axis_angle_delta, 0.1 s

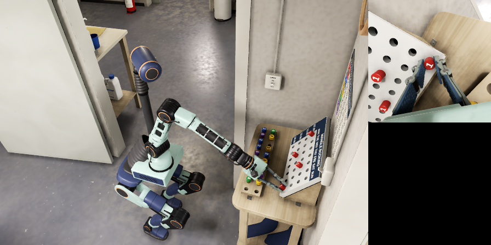R 712 -62 840, 82 0 -57, -40 -71 -58, 24. Base. Camera 748 -1003 2115, -34 65 -68, 92 38 -10

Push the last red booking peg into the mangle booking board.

position: -0.2 0.1 0.0; rotation: 0.27 0.78 0.57 0.2; gripper: 0.0
